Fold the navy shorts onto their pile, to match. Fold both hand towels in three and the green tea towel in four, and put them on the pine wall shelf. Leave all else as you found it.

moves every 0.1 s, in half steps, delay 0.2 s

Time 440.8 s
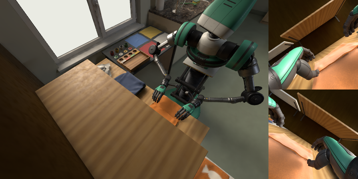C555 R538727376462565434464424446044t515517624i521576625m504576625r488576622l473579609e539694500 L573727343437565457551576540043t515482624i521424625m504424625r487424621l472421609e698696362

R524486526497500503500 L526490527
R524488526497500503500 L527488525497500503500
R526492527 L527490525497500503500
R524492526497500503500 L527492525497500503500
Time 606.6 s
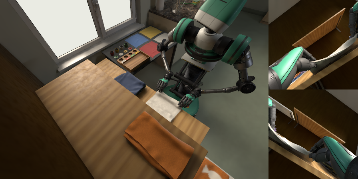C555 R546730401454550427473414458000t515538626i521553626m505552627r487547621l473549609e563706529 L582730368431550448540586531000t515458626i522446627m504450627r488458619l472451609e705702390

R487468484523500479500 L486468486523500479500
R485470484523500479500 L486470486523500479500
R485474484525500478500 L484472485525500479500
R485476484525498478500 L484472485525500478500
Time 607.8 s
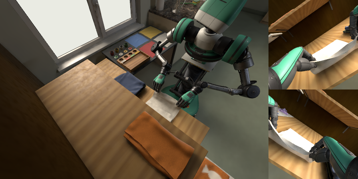C555 R537716392487592462444462427000t515538626i521553626m505552627r487547621l473549609e544700512 L574717360464592484569538562000t515458626i522447627m504450627r488458619l472451609e692693371

R498496495 L497496497506500496500
R499498497503500499500
hold
hold
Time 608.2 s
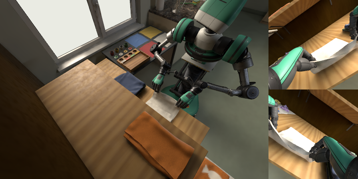C555 R536715391491594467442468425000t515538626i521553626m505552627r487547621l473549609e542700509 L573716359468594488570532564000t515458626i522447627m504450627r489458619l472451609e689692369

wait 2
B504500500
B513500500
B523500500
R495504496501500498500 B530500499
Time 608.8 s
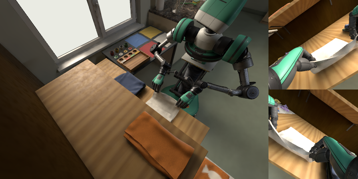C555 R536715390490594467442467425000t515538626i521553626m505552627r487547621l473549609e541700507 L572715359468594488570532564000t515458626i522447627m504450627r489458619l472451609e688692368

B534500499
B535500499
B532500500
B526500500
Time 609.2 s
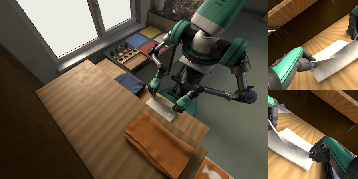C555 R526715380491594467442468425000t515538626i521553626m505552627r487547621l473549609e532700498 L562716348468594488570532564000t515458626i522447627m504450627r489458619l472451609e679692358

B517500500
hold
hold
hold
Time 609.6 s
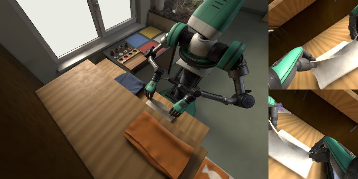C555 R521716375491594467442468425000t515538626i521553626m505552627r487547621l473549609e527700492 L557716343468594489570532564000t515458626i522447627m504450627r488458619l472451609e674692353

hold
hold
hold
hold
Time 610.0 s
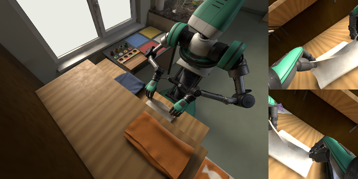C555 R521715375491594467442468425000t515538626i521553626m505552627r487547621l473549609e527700492 L557716343468594488570532564000t515458626i522447627m504450627r488458619l472451609e674692353

hold
hold
hold
R497502497503500497500 L497502497503500497500
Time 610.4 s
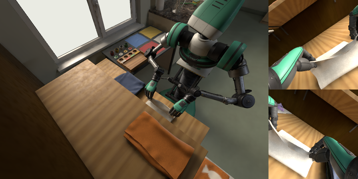C555 R521715375491594467442468425000t515538626i521553626m505552627r487547621l473549609e527700492 L557716343468594488570532564000t515458626i522447627m504450627r488458619l472451609e674692353

R496502494507500494500 L495502496506500496500
R491504490510500491500 L492504493510500491500
R487508489512500490500 L489506489513500488500
R484510485516500487500 L488506487516500485500
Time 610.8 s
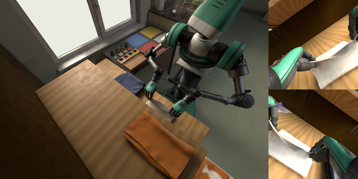C555 R520716374494595471441473424000t515538626i521553626m505552627r487547621l473549609e526700490 L556716342471595492571527565000t515458626i522447627m504450627r489458619l472451609e672692352

R485510484519500484500 L486508486517500483500
R483510483520500482500 L485508484517500483500
R483510483518498481500 L484508485519500484500
R485510484516498485500 L486508486516500485500
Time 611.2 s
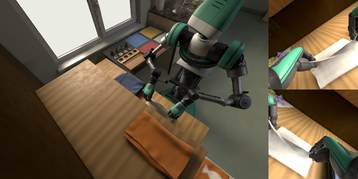C555 R517718371505598483439489422000t515538626i521552626m505552627r487547621l473549609e524698482 L554719340482598503573511567000t515458626i522447626m504450627r488458619l472451609e664691350

R486508486514500486500 L489506489514502486500
R491504490511500489500 L492504493512502490500
R494502493507500492500 L494502493509500493500
hold
